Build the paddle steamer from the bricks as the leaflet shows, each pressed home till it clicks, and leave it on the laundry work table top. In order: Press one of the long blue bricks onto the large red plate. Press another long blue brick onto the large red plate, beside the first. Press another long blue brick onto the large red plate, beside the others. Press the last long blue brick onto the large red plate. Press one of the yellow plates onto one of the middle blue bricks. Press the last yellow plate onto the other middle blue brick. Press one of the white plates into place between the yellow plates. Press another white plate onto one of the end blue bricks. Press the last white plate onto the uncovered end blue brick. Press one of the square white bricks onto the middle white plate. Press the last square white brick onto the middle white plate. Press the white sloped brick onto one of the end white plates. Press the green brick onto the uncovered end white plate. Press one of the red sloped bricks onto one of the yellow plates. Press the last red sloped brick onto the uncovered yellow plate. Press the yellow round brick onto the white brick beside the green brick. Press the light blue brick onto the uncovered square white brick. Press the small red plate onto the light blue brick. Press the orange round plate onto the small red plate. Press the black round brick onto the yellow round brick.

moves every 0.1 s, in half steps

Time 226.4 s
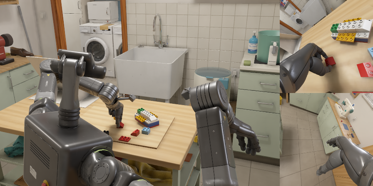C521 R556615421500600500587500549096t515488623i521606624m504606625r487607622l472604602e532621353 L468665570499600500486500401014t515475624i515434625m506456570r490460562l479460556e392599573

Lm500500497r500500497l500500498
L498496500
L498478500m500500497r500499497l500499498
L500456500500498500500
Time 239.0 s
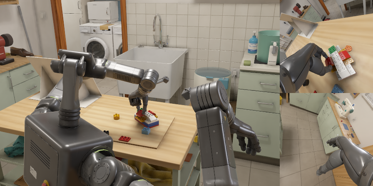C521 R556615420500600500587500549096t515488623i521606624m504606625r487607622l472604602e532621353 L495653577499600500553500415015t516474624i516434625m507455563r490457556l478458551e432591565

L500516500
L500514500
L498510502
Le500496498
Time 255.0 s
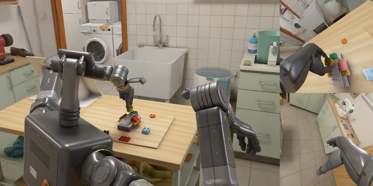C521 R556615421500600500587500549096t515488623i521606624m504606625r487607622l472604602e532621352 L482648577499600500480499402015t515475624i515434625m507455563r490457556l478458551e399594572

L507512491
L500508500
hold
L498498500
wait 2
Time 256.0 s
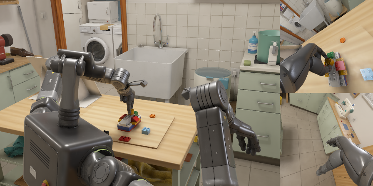C521 R556615421500600500587500549096t515488623i521606624m504606625r487607622l472604602e532621352 L482651577500600500482500402015t515475624i515434625m507455563r490457556l478458551e401595572

R498498500 L498504500
hold
hold
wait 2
L498502500
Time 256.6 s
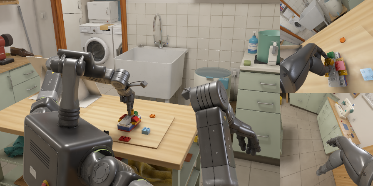C521 R556615421500600500587500549096t515488623i521606624m504606625r487607622l472604602e532621352 L482652577500600500482500402015t515475624i515434625m507455563r490457556l478458551e401596573

L498510500
L498518500
L496522500
L496520500
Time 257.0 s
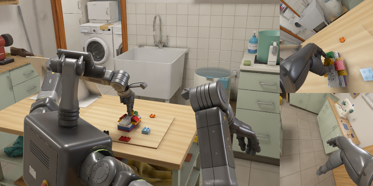C521 R556615420500600501587500549096t515488623i521606624m504606625r487607622l472604602e532621352 L482653577501600500482500402015t515474624i515434625m507455563r490457556l478458551e401596573

L498518500
L498520502
L498522502
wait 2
L496510500t502484496i503516495
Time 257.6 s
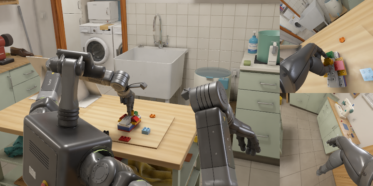C521 R556615420500600501587500549096t515488623i521606624m504606625r487607622l472604602e532621352 L482653577501600500482501402015t515474624i515434625m507455563r490457556l478458551e401597573

L496500500t501495499i501506499
L498500502t500501500i500499500
L498500500t500501500
L498498500t500501500i500498500
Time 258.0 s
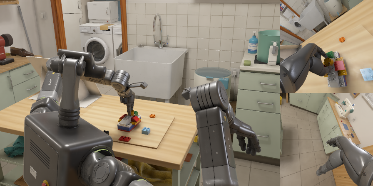C521 R556615421500600500587500549096t515488623i521606624m504606625r487607622l472604602e532621352 L482653577500600500482500402018t515477624i515432625m507455563r490457556l478458551e401597573

L498494500t500502500i500498500
L498482500t500504500i500496500
L500470498t500502500i500498500
L507458489500504500500t500502500i500496500m500501505r500501502l500501501
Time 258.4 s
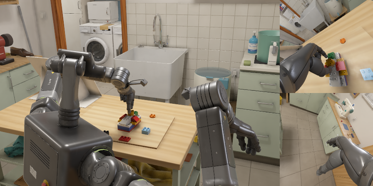C521 R556615421500600500587500549096t515488623i521606624m504606625r487607622l472604602e532621352 L482649576500600500482500402023t515480624i515429625m507455563r490457556l478458551e401595572

L517454474500508500500m500501506r500502506l501502505
L539468446500516500500i500497500m500500506r500501504l500501504e539470486
L558490422500522500500t500501500m499500506l500501503e563472484
L569502411500526500500m499501505r500500502l501502503e575478482
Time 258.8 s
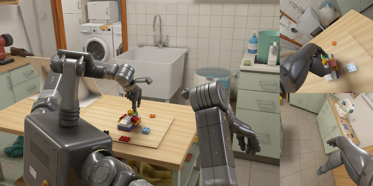C521 R556615421500600500587500549096t515488623i521606624m504606625r487607622l472604602e532621353 L492644564500600500469500405025t515481624i515425625m506456571r490459561l478460555e409590570

L566510417500526500500m500501504e575486482
L543536443500518500500r500500502l501501502e554502493
L517562472500508498500r500500502l500500501e534518503
L503566494498504498500r500500502
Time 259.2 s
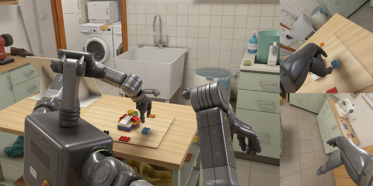C521 R557615420500600500587500549096t515488623i521606624m504606625r487607622l472604602e532621353 L500653553499600500459500409025t515481624i515425625m506457574r490459564l479462558e421590568

L498552500r500500502l500499501
L496536500
L498522500r500501501l500499501
Lr500501501
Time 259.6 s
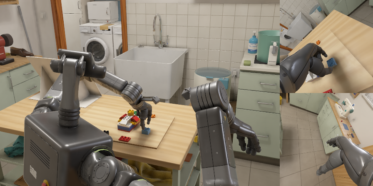C521 R557615421500600500587500549096t515488623i521606624m504606625r487607622l472604602e532621352 L500660553500600499458499409025t515481624i515425625m506457574r490459565l479461559e423594570

L496502500
hold
hold
L498498500
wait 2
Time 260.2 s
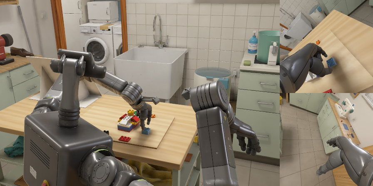C521 R557615421500600500587500549096t515488623i521606624m504606625r487607622l472604602e532621352 L500660553500600500458499409025t515481624i515425625m506457574r490460566l479461559e423594570

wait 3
L496498500
hold
L496498502
hold
hold
L496510500500498500500
L496522500
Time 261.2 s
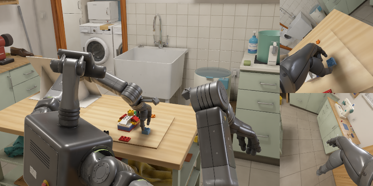C521 R556615420500600500587500549096t515488623i521606624m504606625r487607622l472604602e532621352 L500662554500600500459499409025t515481624i515425625m506457574r490460566l479461559e423595570

L498524500502498500500
L498518500t500498500i500503500
Lt500495500i500505500
Li500505500
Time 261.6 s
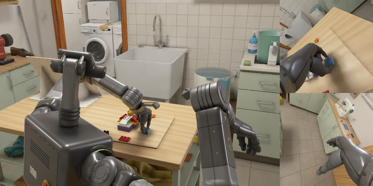C521 R557615421500600500587500549096t515488623i521606624m504606625r487607622l472604602e532621352 L500665554500600500460500409020t515478624i515428625m506457574r490460566l479461559e424597570

L498498500t500496500i500505500
Lt500497500i500505500
Lt500497500i500505500
hold
Lt501489498i502511497m500500498r500500498l500500498
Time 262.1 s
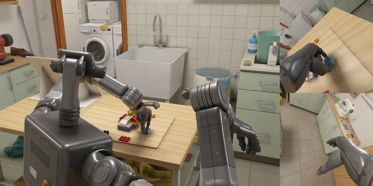C521 R557615421500600500587500549096t515488623i521606624m504606625r487607622l472604602e532621352 L500665554500600500460500408016t515475624i515432626m506457574r490460566l479461559e424597570

Lt502481495i503519494m500500497r500500497l501500497
Lt502479494i503520493m500500497r500500497
Lt502477493i503521493m500500497r500500497l501499497
Lm500500497r500500497
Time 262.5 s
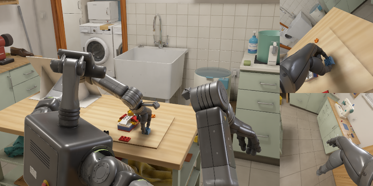C521 R557615421500600500587500549096t515488623i521606624m504606625r487607622l472604602e532621352 L500665554500600500460500408014t515474624i515434625m507457570r490460562l479460555e424597570

Lm500500497r500500497l500500498
Lm500500497r500500497l500500498
hold
L496494500m500500497r500499498l500499498
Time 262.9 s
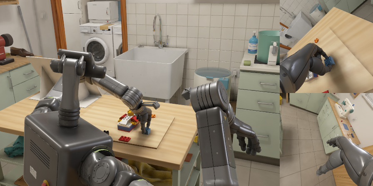C521 R557615421500600500587500549096t515488623i521606624m504606625r487607622l472604602e532621352 L500665553500600500460500409014t515474624i515434625m507457567r490460559l479460553e424597570

L496478500
L498456500e489476493
L498432500m500499498r499499499l500499499e483466490
L496416500500504500500e479464488
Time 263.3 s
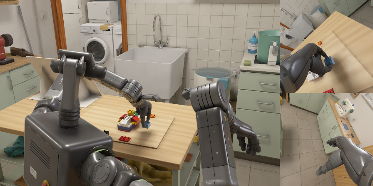C521 R557615421500600500587500549096t515488623i521606624m504606625r487607622l472604602e532621353 L500657553500600500460500409014t515474624i515434625m507456564r490459557l478459552e422593569

L488414505500514500500e461474496
L483426512500528498500m500499499r500499499e440488506
L474456519498546500500e421512518
L466482524500558500500e414534523
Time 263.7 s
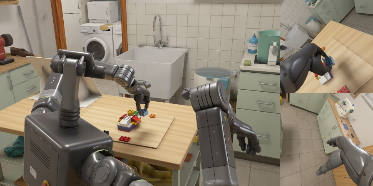C521 R556615420500600500587500549096t515488623i521606624m504606625r487607622l472604602e532621353 L496642556500600500437500422015t515474624i515434625m507455562r490458556l478458551e411590570

L466496524500562500500e412540521
L468500521500564500500
L470498519500564500500
L470500519500562500500
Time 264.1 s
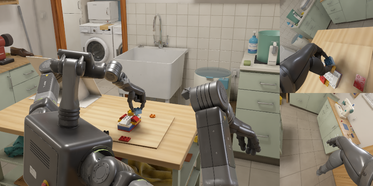C521 R556615421500600500587500549096t515488623i521606624m504606625r487607622l472604602e532621352 L490642561500600500409500459015t515474624i515434625m507455562r490458556l478458551e393599573

L470498521500564500500
L470498521500564500500
L470498521500564500500
L470500519500562500500
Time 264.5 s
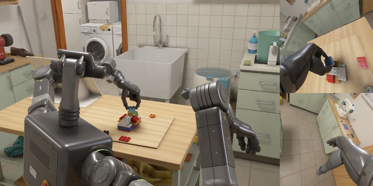C521 R556615421500600500587500549096t515488623i521606624m504606625r487607622l472604602e532621352 L484642565500600500400500504015t515474624i515434625m507455562r490458556l478458551e384608574

L472502519500558500500e484516500
L474506519500550500500
L479510514500540500500
L485516510500532500500
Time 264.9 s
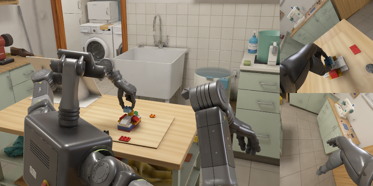C521 R556615421500600500587500549096t515488623i521606624m504606625r487607622l472604602e532621352 L479644568500600500407500537015t515474624i515434625m507455562r490458556l478458551e382611574

L492516505500518500500
L496516502500506500500
L498510500500502500500
hold
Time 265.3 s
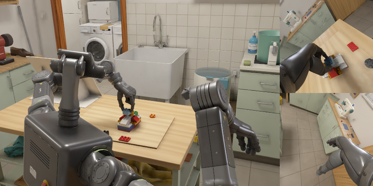C521 R556615421500600500587500549096t515488623i521606624m504606625r487607622l472604602e532621352 L478647569500600500409500542015t515474624i515434625m507455562r490458556l478458551e382613575

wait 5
L500498498
hold
hold
hold
L500504500502500500500
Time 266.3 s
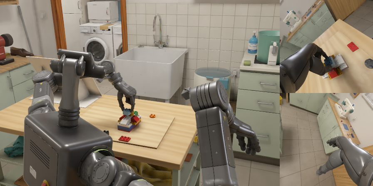C521 R556615421500600500587500549096t515488623i521606624m504606625r487607622l472604602e532621352 L479647569500600500410500543015t515474624i515434625m507455562r490458556l478458551e383613575

L500510502502498500500
L500516502
L500516502
L500514502
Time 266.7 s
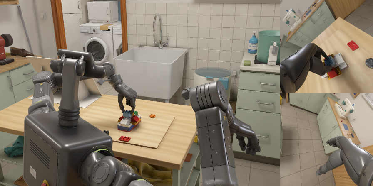C521 R556615421500600500587500549096t515488623i521606624m504606625r487607622l472604602e532621352 L479650569500600501409500542015t515474624i515434625m507455562r490458556l478458551e382614575

L498510502
hold
hold
Lt503478493r500499499
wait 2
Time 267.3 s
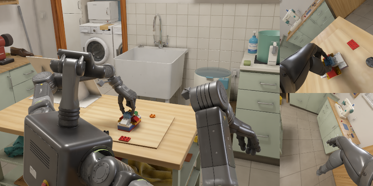C521 R556615421500600500587500549096t515488623i521606624m504606625r487607622l472604602e532621352 L479652569500600501409500542015t515474624i515433625m507455562r490457556l478458551e382615575

L500504500t504474491i504524491
L500510500t504473491i504525491
L498516498i503526491
L498520498
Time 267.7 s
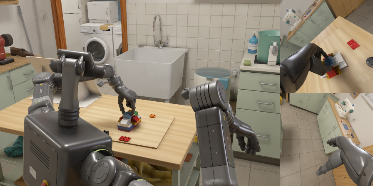C521 R556615421500600500587500549096t515488623i521606624m504606625r487607622l472604602e532621352 L479653569500600501409500542014t516474624i516434625m507455562r490457556l478458551e382615575

L500520500
L500518500
L500520500
L498522500
Lt503473491i505526490
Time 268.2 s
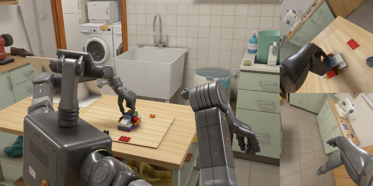C521 R556615420500600501587500549096t515488623i521606624m504606625r487607622l472604602e532621352 L479653569501600501409500542014t515474624i515434625m507455562r490457556l478458551e382615575

hold
hold
hold
hold
L498510498t500486496i500513496
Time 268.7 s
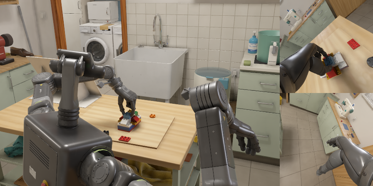C521 R556615420500600500587500549096t515488623i521606624m504606625r487607622l472604602e532621352 L479653570501600501409501541015t516474624i518434625m507455562r490457556l478458551e382615575

L498500498t500499500i499500500
L498498498t500501500i500499500
L498498498t500501500i501499500
L498496498t500502500i501499500
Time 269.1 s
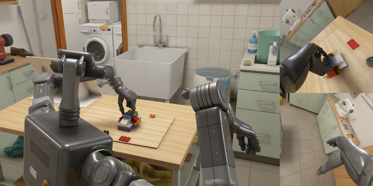C521 R556615421500600500587500549096t515488623i521606624m504606625r487607622l472604602e532621352 L479653569500600501409500542018t516476624i517432625m507455562r490457556l478458551e382615575

L498494498t500502500i501498500
L500486498t501504500i501497500
L500476500t500503500i500498500m500500501r500500501
L498462500i498498500m500501505r500501502l500500503
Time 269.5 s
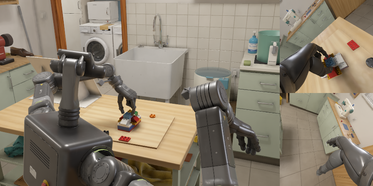C521 R556615421500600500587500549096t515488623i521606624m504606625r487607622l472604602e532621352 L479650569500600501409500542023t516480624i518429626m507455563r490457556l478458551e383614575

L498454500t499500500m500501506r500502506l500501504
L498458500i498498500m500500506r500501504l501502506
L500470500m500500506r500503504
L500484500i499499500m500501505r500502504l500500502
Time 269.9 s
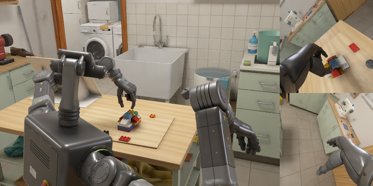C521 R556615421500600500587500549096t515488623i521606624m504606625r487607622l472604602e532621352 L479642569500600501409500542023t515480624i516427625m507456570r490459562l479460557e384612575

Ll500500502
L498498498
Lm499500501r500499501
Lr500499501
L498500500t499503501i499495501m500500501
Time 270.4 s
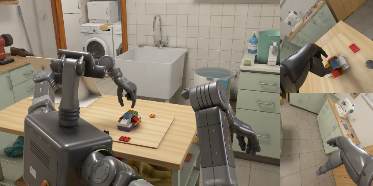C521 R556615421500600500587500549096t515488623i521606624m504606625r487607622l472604602e532621352 L479641569500600501409500542023t515480624i515427625m506457574r490460565l479460559e384612575

Lt499513502i499484502
Lt500524501i500475500l500501500
Lt501526498i501476497
Lt501518497i501485497r500500501
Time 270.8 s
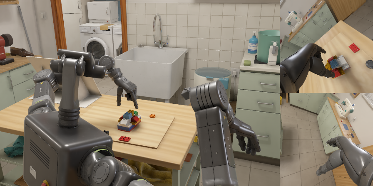C521 R556615421500600500587500549096t515488623i521606624m504606625r487607622l472604602e532621352 L479642569500600501409500542059t515503625i515401626m506457574r490460565l478461559e384612575

hold
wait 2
Lt500501500
hold
Lt500499500i500504501
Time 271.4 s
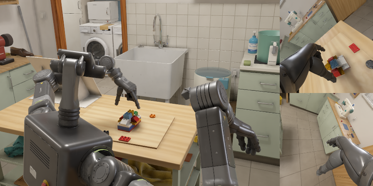C521 R556615421500600500587500549096t515488623i521606624m504606625r487607622l472604602e532621352 L479642569500600501409500542071t515512623i515395624m506457574r490460566l478461559e384612575

L497498492500492500500t500493502i500512502
L496498480500480500500t500488501i500517497
L495498468500468500500t500486501i500514494
L494498462500456500500i500511487e475488490
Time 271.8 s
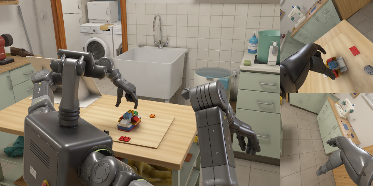C521 R556615421500600500587500549096t515488623i521606624m504606625r487607622l472604602e532621352 L479642566499600501404499529051t515501626i516413622m506457574r490460566l478461559e381612574

L494498458500446500500i501511486
L494496456500438498500t500499497i501510490
L494498456500432498500t500495492i500503495
L494498456500430500500t500489484i500502499
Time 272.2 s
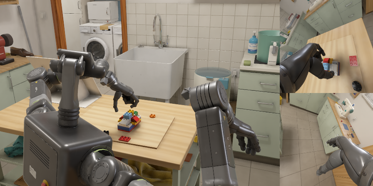C521 R556615421500600500587500549096t515488623i521606624m504606625r487607622l472604602e532621352 L477642557500600501401500485037t516494622i516425608m506457574r490460566l478461559e379608573

L494498458500432500500t500490484i500503500e532458497
L496500458500432500500t500491489e542448498
L496502458498430500500t499502502e560440494
L496504456498430500500t500501500
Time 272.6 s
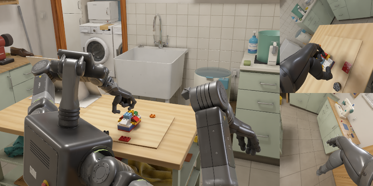C521 R556615421500600500587500549096t515488623i521606624m504606625r487607622l472604602e532621353 L476642548500600500421500439025t516483608i517428608m506457574r490460566l478461559e388598572

L494512456500432500500t501498499
L494524458500432500500t501495496i501503499m500500499r500500499
L495548470500448500500t500499498i500499500
L497572486498470500500t500500499i500499500m500499500e560502500
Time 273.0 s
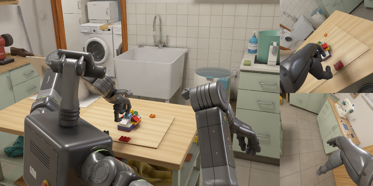C521 R556615420500600500587500549096t515488623i521606624m504606625r487607622l472604602e532621352 L475648539500600501456501410022t516481606i517430607m506457574r490460566l478461559e406588569

L498578498498488500500t500497500i500502500m500500499e539520508
L498568502t500494499i500505498m500500497r500500497l501499498e529526509
L498548500t501494499i501506498l501499497
L498528500t500500501i499497501m500500502r500500501l500500501
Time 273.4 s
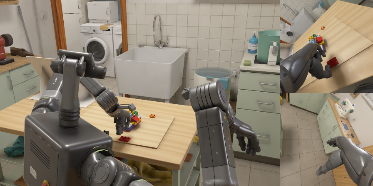C521 R556615421500600500587500549096t515488623i521606624m504606625r487607622l472604602e532621353 L475662539500600500461500408016t516476605i518433606m506456571r490460563l479460557e413593571

L498514500i499495502l500500502
Ll500500502
Ll500500501
hold
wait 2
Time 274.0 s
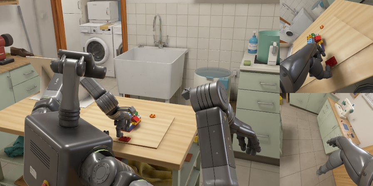C521 R556615420500600500587500549096t515488623i521606624m504606625r487607622l472604602e532621353 L475664539500600500461500408020t516478607i517428608m506456574r490460566l478461560e414594571

L496516500
L496532500500498498500
L496534500
L498526500
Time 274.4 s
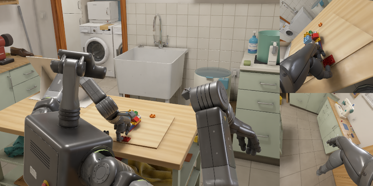C521 R556615421500600500587500549096t515488623i521606624m504606625r487607622l472604602e532621353 L475670539500600500462500408020t516478607i517428608m506456574r490460566l478461560e416597572

L498516500
Lt501497500i500503500
Lt501495500i501505500
Li501505500
